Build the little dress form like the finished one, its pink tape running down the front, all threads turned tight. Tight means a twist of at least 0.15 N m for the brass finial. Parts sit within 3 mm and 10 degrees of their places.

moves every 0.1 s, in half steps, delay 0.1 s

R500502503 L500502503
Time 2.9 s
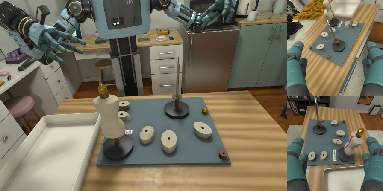C534 R436545384584552483489486402112t519434631i519566631m481566631r481434631e368566449 L572543443434552446453528584112t519566631i519434631m481434631r481566631e582564526

B501496495
B502487481
B503475462
B503465447
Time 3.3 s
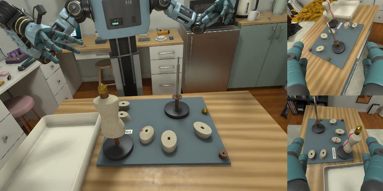C534 R429545385582553480485486402112t519434631i519566631m481566631r481434631e364566450 L567543438432552448456527586112t519566631i519434631m481434631r481566631e580564522

L483496498 B503459439
B504458439
B504462445
R508498507 B503471458
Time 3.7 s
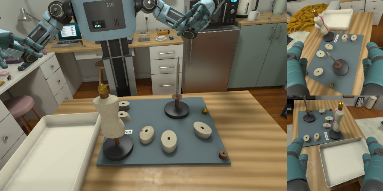C534 R387546386578552466468487406112t519434631i519566631m481566631r481434631e338566462 L532543415424553461472528592112t519566631i519434631m481434631r481566631e563564497

R509498505 B501483475
hold
hold
hold
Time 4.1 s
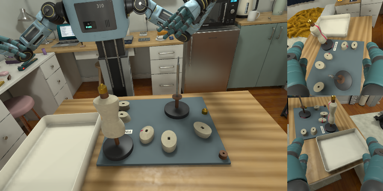C534 R373545389576552461462486408112t519434631i519566631m481566631r481434631e326566470 L520543409422553466478528594112t519566631i519434631m481434631r481566631e552564485

hold
hold
hold
hold
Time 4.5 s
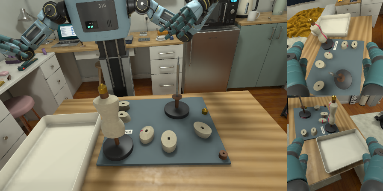C534 R374545389576552461462486408112t519434631i519566631m481566631r481434631e326566470 L521543408422552466478528594112t519566631i519434631m481434631r481566631e553564485

hold
hold
hold
hold
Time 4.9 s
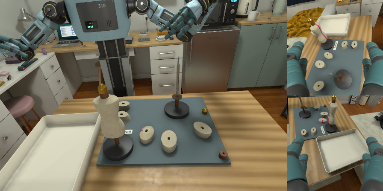C534 R374545389576552461462486408112t519434631i519566631m481566631r481434631e326566470 L521543409422552466478528594112t519566631i519434631m481434631r481566631e553564485

hold
L494498499500498503500
L486492488503494510500
L470482473509490524500
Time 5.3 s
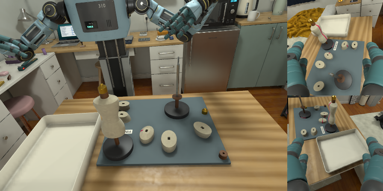C534 R374545389576552461462486408112t519434631i519566631m481566631r481434631e326566470 L520543408422552466477527593112t519566631i519434631m481434631r481566631e553564485

L451470455517484540500e498494478
L434456437525478560500e497494474
L421442425536472576500e495496471
L415430414548470592500e490498462
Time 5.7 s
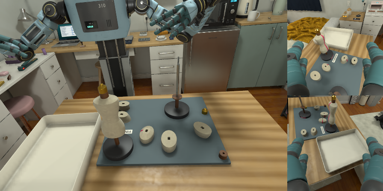C534 R374545389576552461462486408112t519434631i519566631m481566631r481434631e326566470 L511536399414535462463509593112t519566631i519434631m481434631r481566631e552564482

L414422402564470605500e488498456
L421420392577472618500e484496451
L429428383591476629500e481494448
L442442377600478637500e481492448
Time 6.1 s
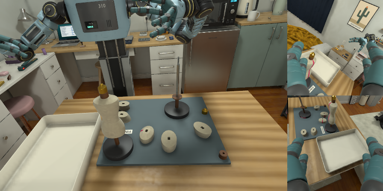C534 R374545389576552461462486408112t519434631i519566631m481566631r481434631e326566470 L497522381412496453462448577112t519566631i519434631m481434631r481566631e550563475

L456468371608482641500e480488447
L472498369613482643500e481484448
L484534372613482643500
L497566382607478640500
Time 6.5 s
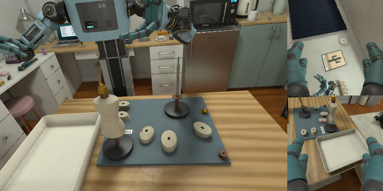C534 R374545389576552461462486408112t519434631i519566631m481566631r481434631e326566470 L489516358435468431523405522112t519566631i519434631m481434631r481566631e546562466

L508594396598472632500e484472454
L519614415587464620500e486468457
L527626437574458608500e489464460
L534624460562454594500e491464463
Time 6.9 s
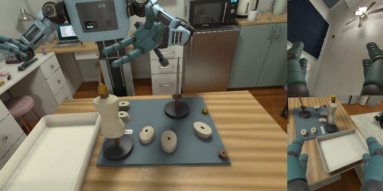C534 R374545389576552461462486408112t519434631i519566631m481566631r481434631e326566470 L491531339471478407585449486112t519566631i519434631m481434631r481566631e543559458

L539614479550454578500e492466468
L541598493537458562500e493472475
L537578501528464547500e494476479
L528556506518472532500e495482484
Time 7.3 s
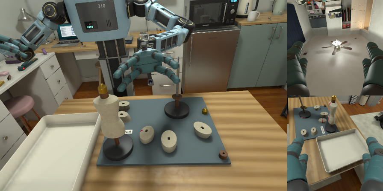C534 R374545389576552461462486408112t519434631i519566631m481566631r481434631e326566470 L498551335502500400600495502112t519566631i519434631m481434631r481566631e541555454

L518534506509482518500e496488488
hold
L504504502503496503500
hold
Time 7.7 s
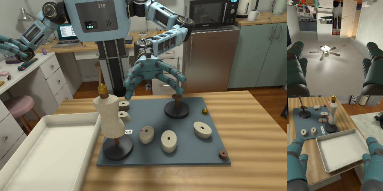C534 R374545389576552461462486408112t519434631i519566631m481566631r481434631e326566470 L501556335512506401599505512112t519566631i519434631m481434631r481566631e541553452

hold
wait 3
L501502504
hold
hold
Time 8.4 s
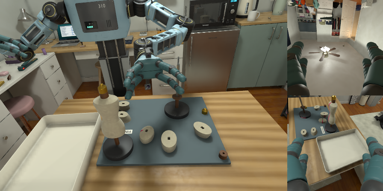C534 R374545389576552461462486408112t519434631i519566631m481566631r481434631e326566470 L501556335512507401599505513112t519566631i519434631m481434631r481566631e541553452

hold
L502516509508494501500t500492500i500508500m500508500r500492500
L502532519518486501500t500494502i500505502m500505502r500495502
L503552526530476502500t500489503i500518504m500518504r500482504
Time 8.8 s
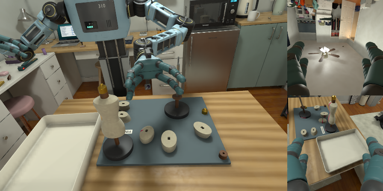C534 R374545389576552461462486408112t519434631i519566631m481566631r481434631e326566470 L502558336514510401599505515108t519562631i519437631m481437631r481563631e541553452

L502568532538470506500t500497499i500504499m500504499r500496499
L503584536543466509500t500500498i500500498m500500498r500500498
L504594537547462514500t500501498i500497497m500497497r500503497
L507598538548460518500t500499500i500501500m500501500r500499500
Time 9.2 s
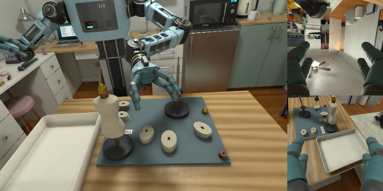C534 R374545389576552461462486408112t519434631i519566631m481566631r481434631e326566470 L503570342530531410594503533098t519558631i519443632m481443632r481557632e537554449

L507598538548460521500t500486502i500520502m500520502r500480502
L507598538547460524500t500498500i500502500m500502500r500498500
L507598538546462525500t500493501i500512501m500511501r500488501
L507598538543462527500t500505498i500492498m500492498r500508498
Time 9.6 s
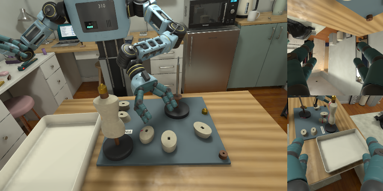C534 R374545389576552461462486408112t519434631i519566631m481566631r481434631e326566470 L504588348544559432583502555083t519551632i519452633m481452633r481548633e530558446

L509596537539462530500t500504499
L511594532534466529500e466508486
L511588527527470527500
L514576517519478521500
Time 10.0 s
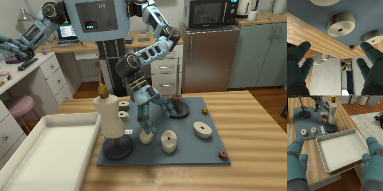C534 R374545389576552461462486408112t519434631i519566631m481566631r481434631e326566470 L506605354544579457569500572092t519555631i519446631m481446631r481554631e523561443

L512564508513486516500
L509542505
L505520503503498503500
hold
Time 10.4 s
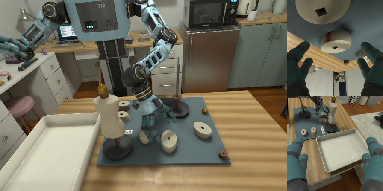C534 R374545389576552461462486408112t519434631i519566631m481566631r481434631e326566470 L507615356540586467563500578094t519555631i519445631m481445631r481555631e519563443

L501502502
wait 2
L506512498500498500500
L511522494
L514532492500498500500
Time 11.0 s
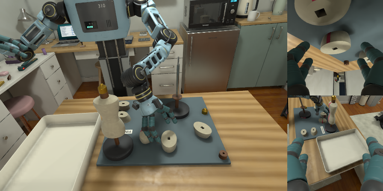C534 R374545389576552461462486408112t519434631i519566631m481566631r481434631e326566470 L508616356540586468563500578094t519555631i519445631m481445631r481555631e519563443

L512534490
L512534493
L511530494t500495500i500506500m500506500r500494500
L509526495t500488500i500512500m500512500r500488500
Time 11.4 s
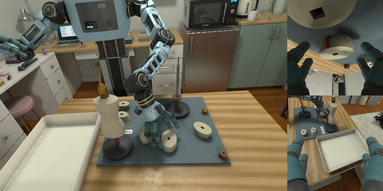C534 R374545389576552461462486408112t519434631i519566631m481566631r481434631e326566470 L510622354541586468562500579094t519555631i519445631m481445631r481555631e516563442

L507522497i500512500m500512500r500488500
L506514498t500489500i500512500m500512500r500488500
Lt500489500i500512500m500512500r500488500
Lt500497500i500512500m500499500r500488500
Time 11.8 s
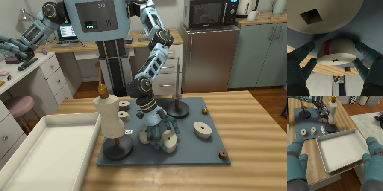C534 R374545389576552461462486408112t519434631i519566631m481566631r481434631e326566470 L511625353541586468562500578070t519544631i519457631m481456631r481543631e514564441

Lt500502500i500512500r500488500
Li500512500r500501500
Lt500502500i500512500
Lt500494500i500506499m500508501r500492499
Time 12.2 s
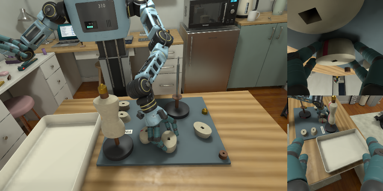C534 R374545389576552461462486408112t519434631i519566631m481566631r481434631e326566470 L511625353540586468562500578058t519544631i519469632m481454631r481537631e514564441

Lt500488499i500513496m500516499r500482497
L503504503t500484498i500518494m500522498r500475495
Li500520494m500522498
hold
L503488503
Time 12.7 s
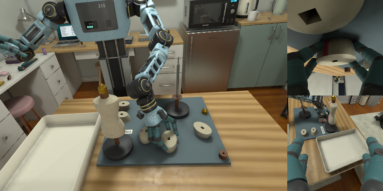C534 R374545389576552461462486408112t519434631i519566631m481566631r481434631e326566470 L511625353540586468562500578052t519540631i519471631m481457631r481535631e514564442

L504466502
L506434508500504500500
L509410521500510500500
L506394539501518502500
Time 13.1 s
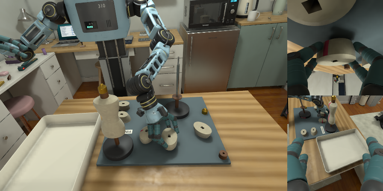C534 R374545389576552461462486408112t519434631i519566631m481566631r481434631e326566470 L511620353540586468563500578052t519540631i519471631m481457631r481535631e517563442

L501390556501522502500
L492390570503524503500e579472534
L486394581503524503500
L483398588504522502500
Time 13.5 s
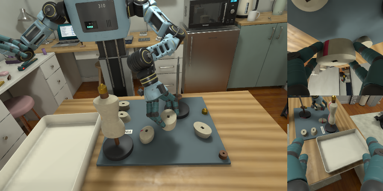C534 R374545389576552461462486408112t519434631i519566631m481566631r481434631e326566470 L511602361535586463571501570052t519540631i519471631m481457631r481535631e531560448

L482404592503520500500
L484406595503520500500
L485410597504518502500
L489410598504516502500
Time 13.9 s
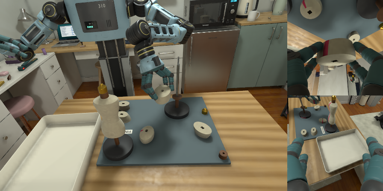C534 R374545389576552461462486408112t519434631i519566631m481566631r481434631e326566470 L508584376529587460580501560052t519540631i519471631m481457631r481535631e541556454

L495412602503514500500e547444529
L506416603502512499500e558424540
L520422605502510499500e556422550
L536434596500504500500e553436565
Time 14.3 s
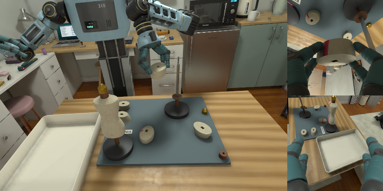C534 R374545389576552461462486408112t519434631i519566631m481566631r481434631e326566470 L507568393525587458585501552052t519540631i519471631m481457631r481535631e550547461

L552450581499500498500
L562464561497494497500
L563476539497492497500
L549484520
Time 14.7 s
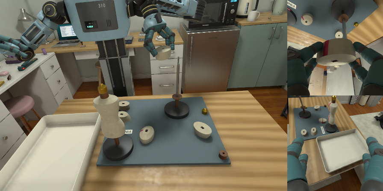C534 R374545389576552461462486408112t519434631i519566631m481566631r481434631e326566470 L514558408525586456586501551052t519540631i519471631m481457631r481535631e559537474

L528492509499496498500
L511498504
L503500503500498500500
hold
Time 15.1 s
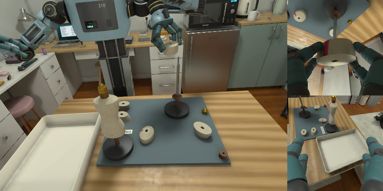C534 R374545389576552461462486408112t519434631i519566631m481566631r481434631e326566470 L521556410527586456584500554052t519540631i519471631m481457631r481535631e562533481

hold
L510502487500498500500
L519502472
L524502463498496501500
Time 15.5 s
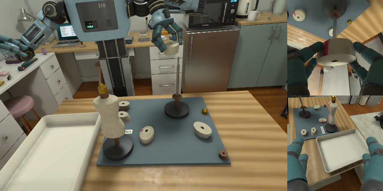C534 R374545389576552461462486408112t519434631i519566631m481566631r481434631e326566470 L521556409528586457584500555052t519540631i519471631m481457631r481535631e562533481

L526502462498496501500
L523502468498496501500
L518502475
L512502486
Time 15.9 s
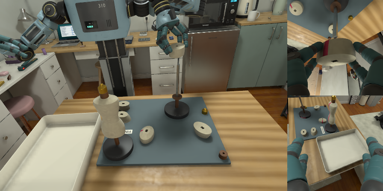C534 R374545389576552461462486408112t519434631i519566631m481566631r481434631e326566470 L526556402528586457583501556052t519540631i519471631m481457631r481535631e561534478

hold
hold
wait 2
L501504504
L501506504500504500500
